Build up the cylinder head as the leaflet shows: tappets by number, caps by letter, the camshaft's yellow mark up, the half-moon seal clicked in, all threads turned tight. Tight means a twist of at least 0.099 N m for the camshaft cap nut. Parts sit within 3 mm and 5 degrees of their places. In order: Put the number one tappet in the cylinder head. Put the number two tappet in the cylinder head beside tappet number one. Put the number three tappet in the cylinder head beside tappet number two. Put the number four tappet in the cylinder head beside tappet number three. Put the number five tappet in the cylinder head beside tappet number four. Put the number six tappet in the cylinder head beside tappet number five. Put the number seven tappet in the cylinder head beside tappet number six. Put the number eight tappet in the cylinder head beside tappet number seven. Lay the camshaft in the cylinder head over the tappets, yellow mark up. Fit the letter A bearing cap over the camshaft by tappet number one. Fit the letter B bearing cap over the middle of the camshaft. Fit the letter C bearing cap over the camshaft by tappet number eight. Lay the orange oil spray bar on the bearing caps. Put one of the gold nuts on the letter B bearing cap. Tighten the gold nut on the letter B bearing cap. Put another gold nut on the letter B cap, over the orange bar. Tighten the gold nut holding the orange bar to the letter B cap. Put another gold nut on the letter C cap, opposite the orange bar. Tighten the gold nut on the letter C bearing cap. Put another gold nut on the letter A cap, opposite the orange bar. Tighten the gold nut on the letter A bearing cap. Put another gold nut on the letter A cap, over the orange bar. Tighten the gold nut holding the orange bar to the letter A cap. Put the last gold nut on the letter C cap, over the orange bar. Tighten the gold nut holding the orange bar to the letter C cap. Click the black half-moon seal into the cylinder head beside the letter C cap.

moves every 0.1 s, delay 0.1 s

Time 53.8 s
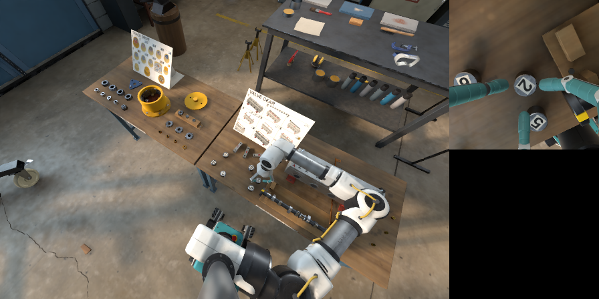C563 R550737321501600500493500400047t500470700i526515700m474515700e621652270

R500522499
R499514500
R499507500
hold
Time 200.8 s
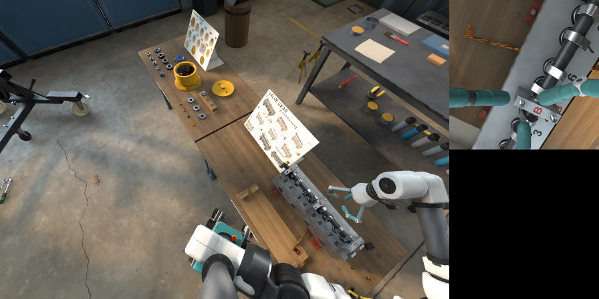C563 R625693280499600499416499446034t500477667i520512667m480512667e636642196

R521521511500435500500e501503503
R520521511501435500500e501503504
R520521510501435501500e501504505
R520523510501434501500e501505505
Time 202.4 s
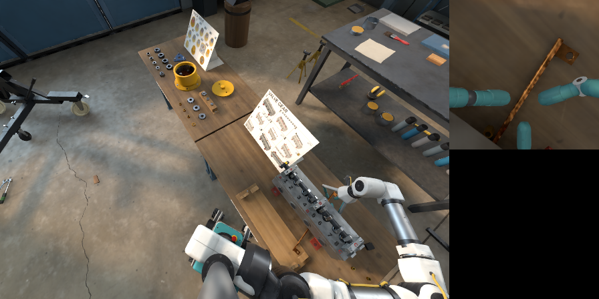C563 R645744290498600498570500429034t500477667i520512667m480512667e638653204

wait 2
R499498500
hold
R499497500
R499497500
hold
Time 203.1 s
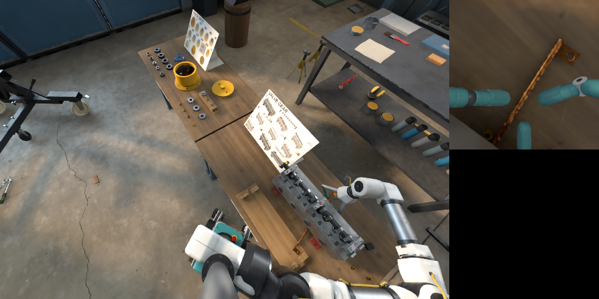C563 R645745290499600499570500429034t500477667i520512667m480512667e638653204

hold
hold
R499486500
R499474500
R499464500
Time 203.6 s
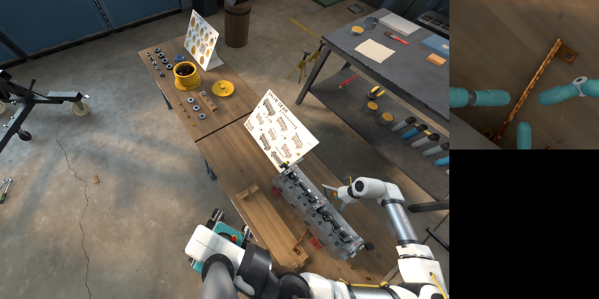C563 R645743290499600499570500429034t500477667i520512667m480512667e638653204

R499463500
R499473500
R499484500
hold
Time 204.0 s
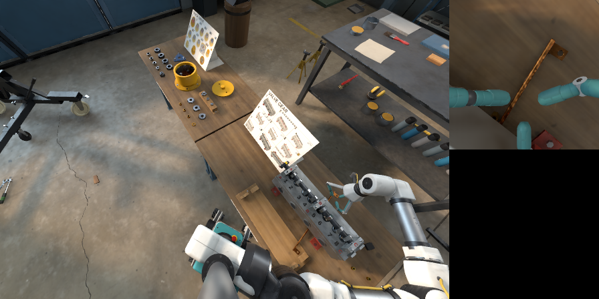C563 R645733290499600499570500429034t500477667i520512667m480512667e638651203

hold
hold
R498488500
R499478500
R499466500
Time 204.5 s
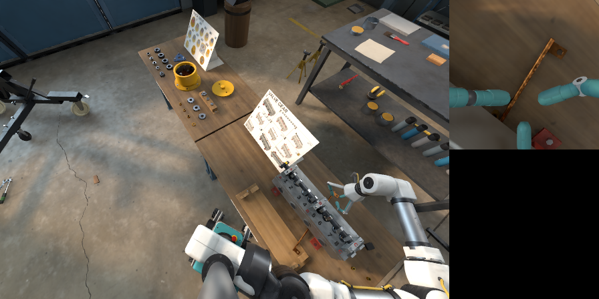C563 R645732290499600499570500429034t500477667i520512667m480512667e638650203

R499461500
R499460500
R499464500
R499475500
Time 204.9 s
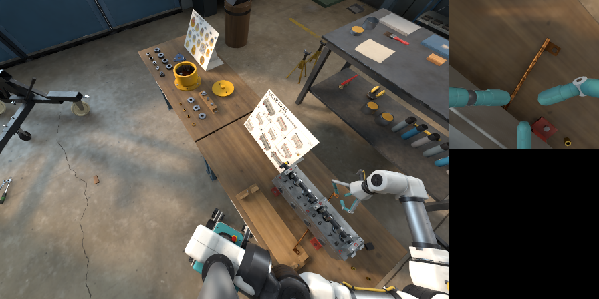C563 R646722290499600499570500429034t500477667i520512667m480512667e638648202

R499486500
hold
hold
hold
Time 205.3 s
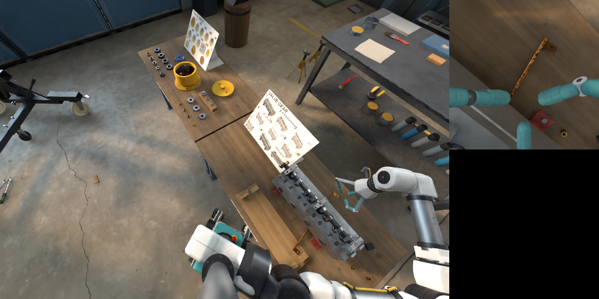C563 R646715290499600499570500429034t500477667i520512667m480512667e638647203

hold
hold
R498499499
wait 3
R498510499e500500498
R498521499
R498531499
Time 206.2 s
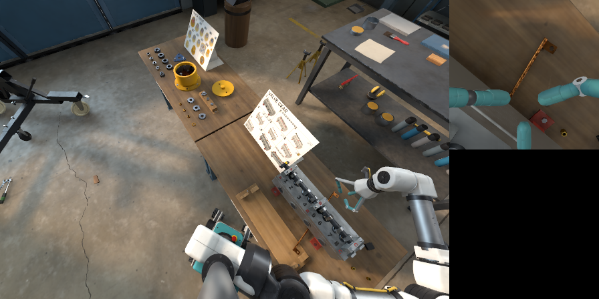C563 R646715290499600499570500429034t500477667i520512667m480512667e638647203

R499535499
R499537498
R499538498
R499538498
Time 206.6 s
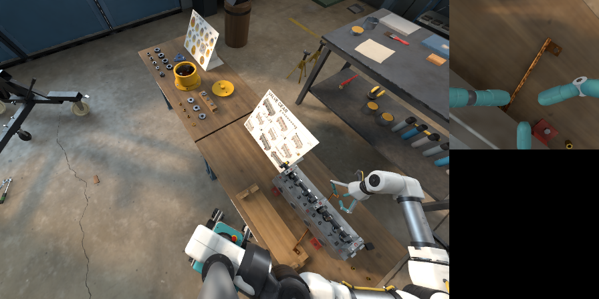C563 R645726290498600498570500429034t500477667i520512667m480512667e638649203

R499537499
R498537499
R498537498
R499538498
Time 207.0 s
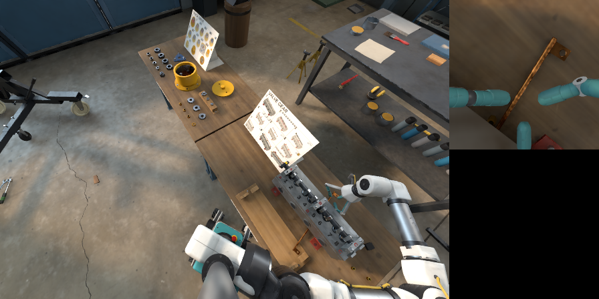C563 R646739290498600498570500429034t500477667i520512667m480512667e638652203

R499537499e500508504
R499533499e500507505
R498527500e500506504
R498517500e500505502
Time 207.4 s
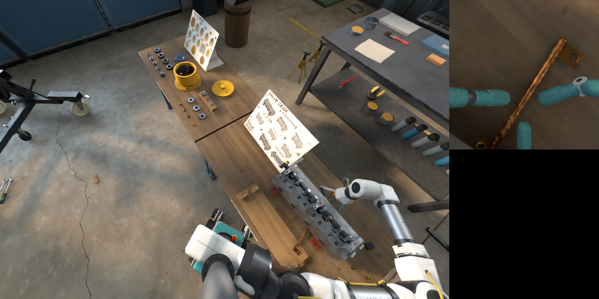C563 R646752289498600498570500429034t500477667i520512667m480512667e638655205

Re500503501
hold
hold
Rt500502500i498498500m502499500
